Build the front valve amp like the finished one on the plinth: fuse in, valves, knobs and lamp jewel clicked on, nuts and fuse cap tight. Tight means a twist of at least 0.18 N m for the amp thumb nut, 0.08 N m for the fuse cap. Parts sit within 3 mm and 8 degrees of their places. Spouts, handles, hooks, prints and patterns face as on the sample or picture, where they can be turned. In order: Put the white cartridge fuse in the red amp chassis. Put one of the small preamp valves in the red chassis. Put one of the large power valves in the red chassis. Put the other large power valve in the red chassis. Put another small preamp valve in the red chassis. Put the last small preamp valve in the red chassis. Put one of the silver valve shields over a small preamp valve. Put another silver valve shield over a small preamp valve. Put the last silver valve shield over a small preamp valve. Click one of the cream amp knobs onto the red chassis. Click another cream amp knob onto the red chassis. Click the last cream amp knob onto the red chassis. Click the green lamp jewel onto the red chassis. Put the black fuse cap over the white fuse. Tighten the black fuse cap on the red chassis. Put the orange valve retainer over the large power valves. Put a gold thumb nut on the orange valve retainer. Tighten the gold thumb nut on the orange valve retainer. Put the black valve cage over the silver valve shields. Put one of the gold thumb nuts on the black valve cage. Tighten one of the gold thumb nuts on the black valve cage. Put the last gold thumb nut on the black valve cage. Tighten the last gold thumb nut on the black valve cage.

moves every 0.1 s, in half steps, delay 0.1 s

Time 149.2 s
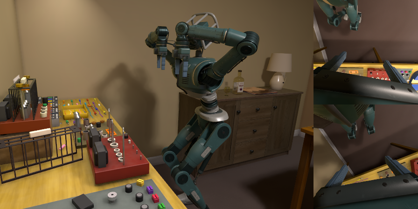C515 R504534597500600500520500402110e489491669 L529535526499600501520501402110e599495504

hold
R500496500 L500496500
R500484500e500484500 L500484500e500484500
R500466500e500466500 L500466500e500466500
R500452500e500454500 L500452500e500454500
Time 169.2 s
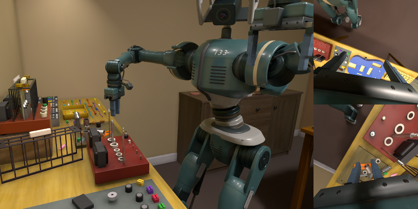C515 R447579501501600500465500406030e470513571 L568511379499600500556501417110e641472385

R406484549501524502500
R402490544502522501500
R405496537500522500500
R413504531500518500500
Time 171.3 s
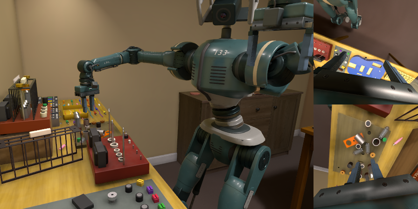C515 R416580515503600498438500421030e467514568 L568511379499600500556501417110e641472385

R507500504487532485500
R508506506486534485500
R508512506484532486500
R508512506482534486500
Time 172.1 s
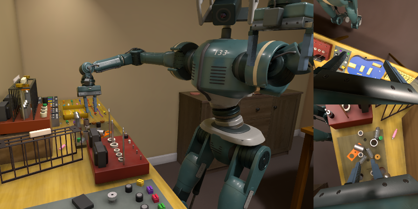C515 R419584518514594470409500459030e472517574 L568511379499600500556501417110e641472385

R507516504479534493500
R508516506480534495500
R508518506480532495500
R508518506478532496500
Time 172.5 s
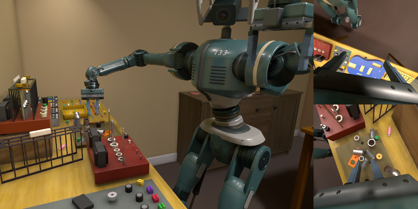C515 R421588519508588454402500482030e477518580 L568511379499600500556501417110e641472385

R508520506479534498500
R507520509479534500500
R508520506480534502500
R508520506478532502500
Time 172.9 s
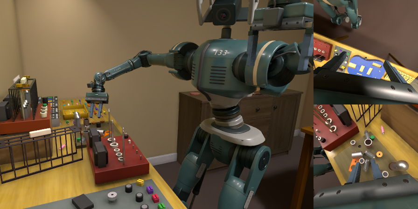C515 R422592520496580440400500507030e484519586 L568511379499600500556501417110e641472385

R508522506478532504500
R508526506478534504500
R507526504479532506500
R505530505483528505500
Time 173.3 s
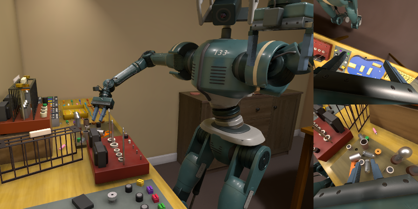C515 R424597521478569431405500531030e490519590 L568511379499600500556501417110e641472385

R505532505487522506500
R503524503492514502500
R501512502
hold
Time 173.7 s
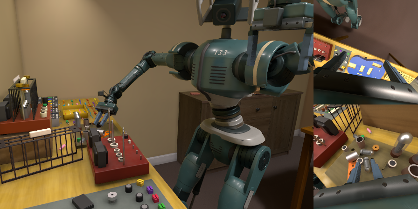C515 R425602522469564430409500541030e491520590 L568511379499600500556501417110e641472385

R500502500
hold
hold
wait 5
R500514500
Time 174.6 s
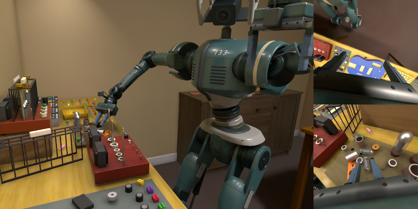C515 R425602522469564430409501541030e491520590 L568511379499600500556501417110e641472385

R500528500
R500534500
R499530498
R500520500
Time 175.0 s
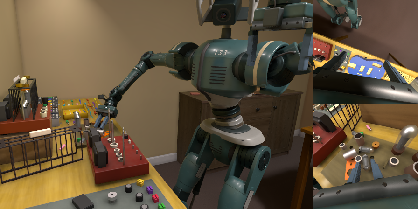C515 R425608522469564430409501541030e487520588 L568511379499600500556501417110e641472385

hold
hold
R500500500500498500470
hold
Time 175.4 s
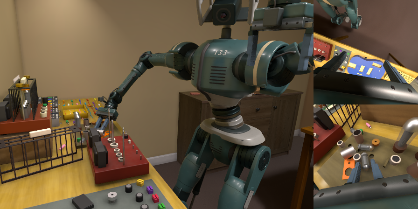C515 R425609522469564430409501541030e486521587 L568511379499600500556501417110e641472385

hold
hold
R502496499
R502476499
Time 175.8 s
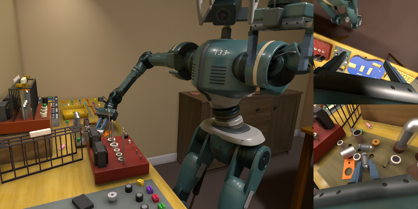C515 R425609522470564430408501540020e486521587 L568511379499600500556501417110e641472385

R502458499504500499500
R505454503511494495500
R506462507520490490500e510480507 Le500500500
R507472509528488488500
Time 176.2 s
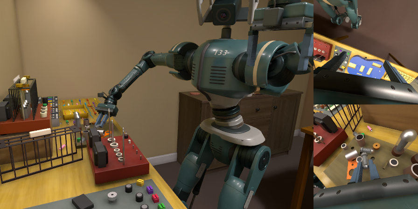C515 R425601522473569432407500538020e491518590 L568511379499600500556501417110e641472385

R509480510532486489500
R507482510535484490500
R510488512537484490500
R508492512535484490500
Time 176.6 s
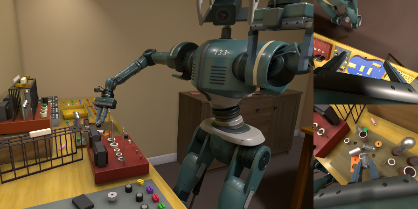C515 R427597524486584448404500527020e489517589 L568511379499600500556501417110e641472385

R508492512535484492500
R510494512536486494500
R509494510538486494500
R509496510536484494500
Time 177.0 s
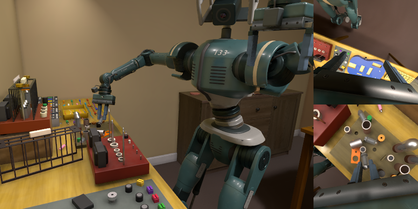C515 R429596527495596471401500517020e485518587 L568511379499600500556501417110e641472385

R510498512536484496500
R510498512536484496500
R509498510537484498500
R509500510537484498500
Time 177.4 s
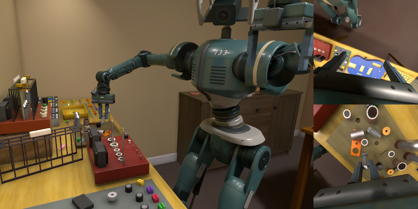C515 R431595529500600497400500506020e480520582 L568511379499600500556501417110e641472385

R511502509537484500500
R511502511535484500500
R510502512536484502500
R510504512536484502500
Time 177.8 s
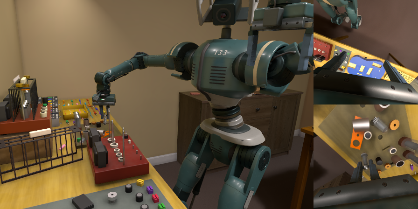C515 R433595532499597523400500494020e475522577 L568511379499600500556501417110e641472385

R511506509537486504500
R511506509537486504500
R510508512537484506500e474506468
R510512512533484507500e476506467
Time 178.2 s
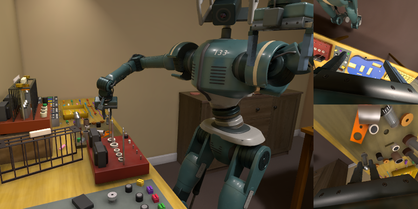C515 R435596534492588547401500483020e469525571 L568511379499600500556501417110e641472385

R508518508529486506500e482516472
R508520506522492504500
R503514503
R501506502
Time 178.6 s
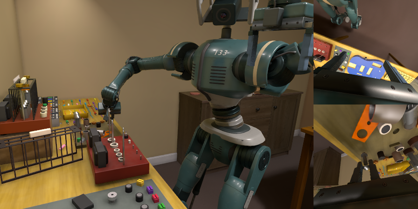C515 R437600536484577562403500475020e467528566 L568511379499600500556501417110e641472385

hold
R500502500500498500500
hold
hold
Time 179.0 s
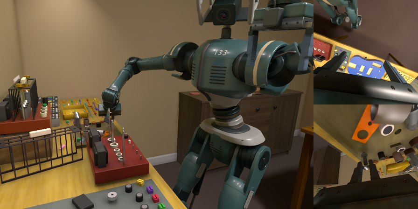C515 R437600536483576562403500474020e467528566 L568511379499600500556501417110e641472385

hold
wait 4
R500506500502500501500
R501512498
R501512498502500501500
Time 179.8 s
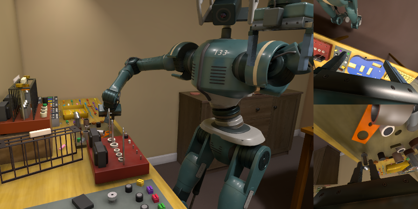C515 R437601536483576563403500474020e466529565 L568511379499600500556501417110e641472385

R500510500
hold
R500502500500500500510
hold
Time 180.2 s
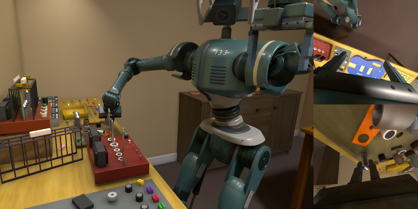C515 R437602535483575564403500474021e466529565 L568511379499600500556501417110e641472385

hold
hold
R500498500
R500486500491500496500
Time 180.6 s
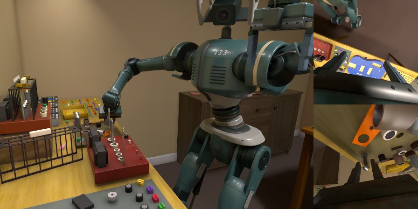C515 R437603535483575564403500474030e466529565 L568511379499600500556501417110e641472385

R500474500482500495500
R500472500473500493500
R500478500466500491500
R500484500464500489500
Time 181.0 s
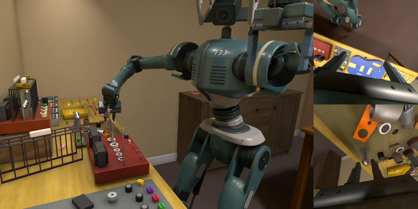C515 R437598535487586549403500474030e471524573 L568511379499600500556501417110e641472385

R500488500464500489500
R499490498464500489500
R499492498464500489500
R499494498464500489500
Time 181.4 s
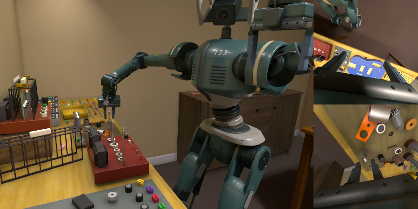C515 R437595535494597525403501474030e479520581 L568511379499600500556501417110e641472385

R500496500464502491500
R500496500469502494500
R500498500476500494500
hold
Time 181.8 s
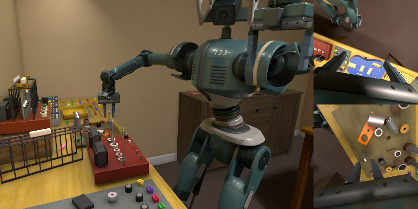C515 R437595535499600502403500474030e485518586 L568511379499600500556501417110e641472385

R500502500
hold
hold
hold
hold
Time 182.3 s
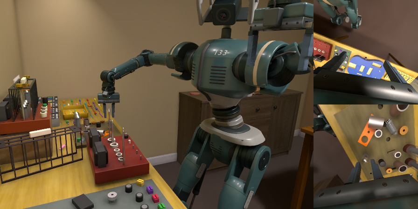C515 R437595535500600501403500474030e485518587 L568511379499600500556501417110e641472385

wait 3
R500520500
R502540499
R502548499
R500542500498500501500
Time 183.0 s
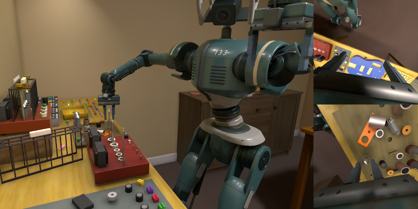C515 R437600535500600501403500474030e484519585 L568511379499600500556501417110e641472385

R500526500
hold
R500500500
R500500500500500500470
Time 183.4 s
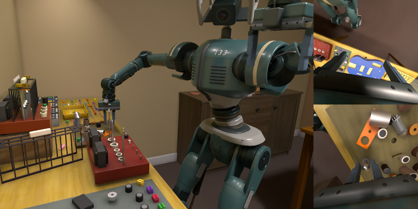C515 R437605535500600500403500474030e483519585 L568511379499600500556501417110e641472385

hold
hold
hold
R500496500
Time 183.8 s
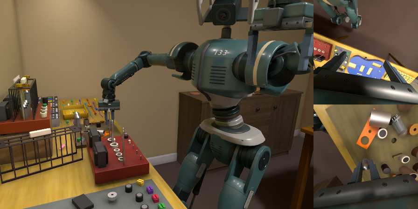C515 R437605535500600500403500474020e483519585 L568511379499600500556501417110e641472385

R499480498
R502458493
R513440473
R526432451
